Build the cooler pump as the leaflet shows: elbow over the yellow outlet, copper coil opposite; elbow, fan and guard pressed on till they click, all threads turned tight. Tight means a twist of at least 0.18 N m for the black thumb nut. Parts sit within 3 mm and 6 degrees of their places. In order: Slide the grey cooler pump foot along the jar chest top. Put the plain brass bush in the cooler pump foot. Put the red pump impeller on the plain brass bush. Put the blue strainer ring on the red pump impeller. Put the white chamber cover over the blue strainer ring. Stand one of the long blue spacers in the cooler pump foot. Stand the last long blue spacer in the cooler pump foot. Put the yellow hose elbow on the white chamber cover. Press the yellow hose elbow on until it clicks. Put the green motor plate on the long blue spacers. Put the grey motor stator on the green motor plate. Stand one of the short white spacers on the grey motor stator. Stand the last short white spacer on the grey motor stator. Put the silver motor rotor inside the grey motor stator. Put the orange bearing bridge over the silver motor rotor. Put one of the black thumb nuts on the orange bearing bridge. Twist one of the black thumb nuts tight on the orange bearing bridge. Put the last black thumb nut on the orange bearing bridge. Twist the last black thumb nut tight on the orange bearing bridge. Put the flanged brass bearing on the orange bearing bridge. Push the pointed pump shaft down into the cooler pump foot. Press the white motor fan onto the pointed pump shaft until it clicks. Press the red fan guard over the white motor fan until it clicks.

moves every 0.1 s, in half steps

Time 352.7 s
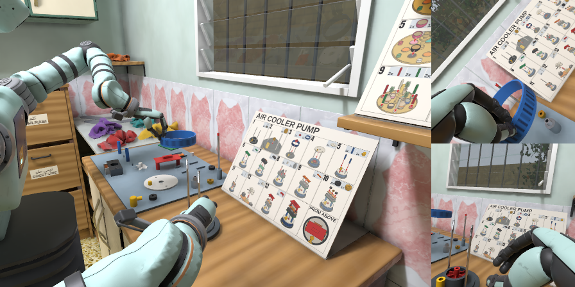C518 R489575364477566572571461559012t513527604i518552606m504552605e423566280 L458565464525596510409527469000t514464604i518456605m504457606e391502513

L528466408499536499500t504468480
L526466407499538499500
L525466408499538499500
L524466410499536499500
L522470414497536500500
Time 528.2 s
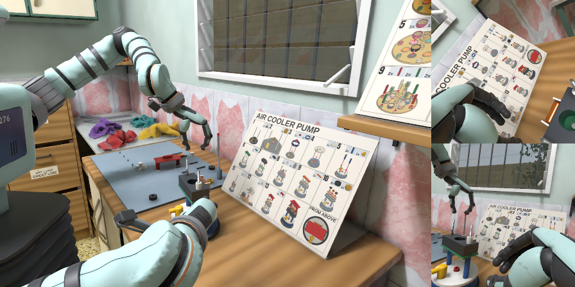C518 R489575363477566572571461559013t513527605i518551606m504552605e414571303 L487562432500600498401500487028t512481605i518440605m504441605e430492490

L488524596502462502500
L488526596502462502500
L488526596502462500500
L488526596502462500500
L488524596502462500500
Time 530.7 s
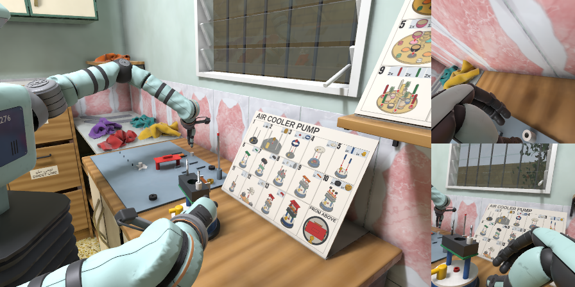C518 R489575364477566572571461559013t513527605i518551606m504552605e414571303 L476599549501600500515499401028t512481605i518440605m504441605e413517522

hold
hold
hold
hold
L499496496
L497496493
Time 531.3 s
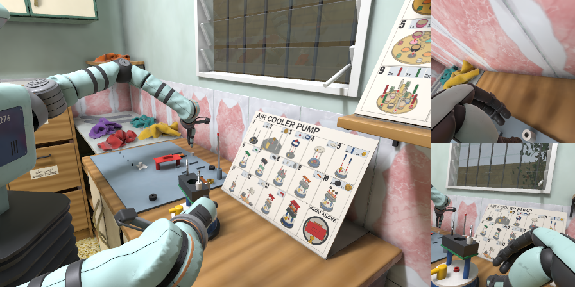C518 R489575364477566572571461559013t513527605i518551606m504552605e414571303 L476599548501600500514500401028t512481605i518440605m504441605e413517523

hold
hold
hold
L502518502500500502500
L503540505
L502546502
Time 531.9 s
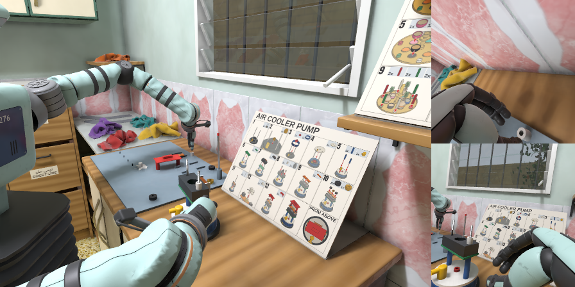C518 R489575363477566572571461559013t513527605i518551606m504552605e414571303 L476604549500600500514499401028t512481605i518440605m504441605e416520521

L500542500500502500500
L498522498
L497504497
R496496499500500498500 L497496497
Lt500497500i500502500m500503500
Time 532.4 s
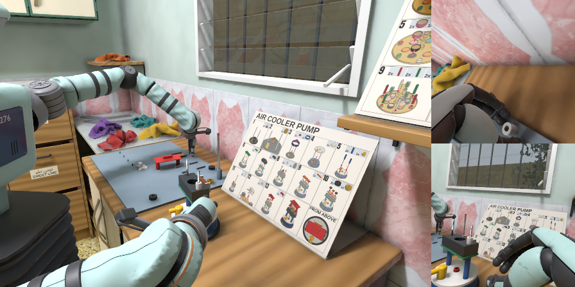C518 R489575364477566572571461559013t513527605i518551606m504552605e414571303 L476610549500600499514499401028t512481605i518440605m504441605e418523521

Lt500495500i500505500m500505500
Lt500495500m500505500
Lt500495500i500505500m500506500
Lt500496500i500505500m500506500
Lt500496500i500505500m500506500
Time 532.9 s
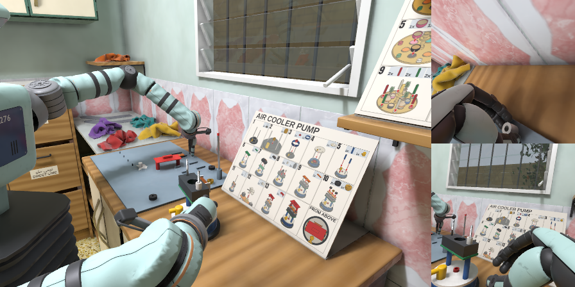C518 R489575364477566572571461559013t513527605i518551606m504552605e414571303 L477610549500600499514499401014t513474605i518447605m504448606e418523521

Lt500495500i500505500m500506500
Lt500495500i500505500
Lt500499500i500502500m500502499
Lt500494498i500503499m500503498
Lt501488495i499506497m500504497
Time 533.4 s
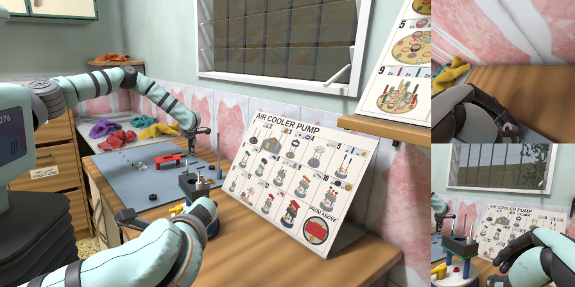C518 R489575364477566572571461559013t513527605i518551606m504552605e414571303 L477610549500600499514499401009t513473605i518451606m504452606e418523521

Lt501484494i499508496m500505497
Lt501486495m500505498
Lt500490497i500507498
Lt500492498i500505499m500504499
hold
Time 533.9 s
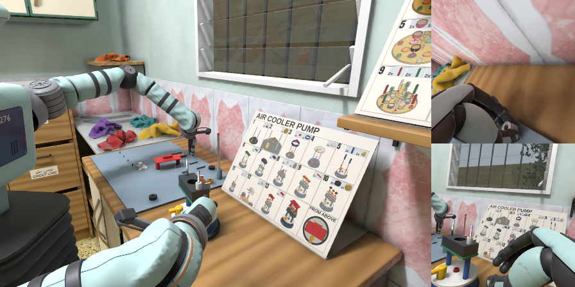C518 R489575364477566572571461559013t513527605i518551606m504552605e414571303 L477610549500600499514499401007t513471604i518451605m503452606e418523521

hold
L498470489
L499448479502502500500
L497454467500512500500
R497498497 L499466452500522500500t500489496i499507497
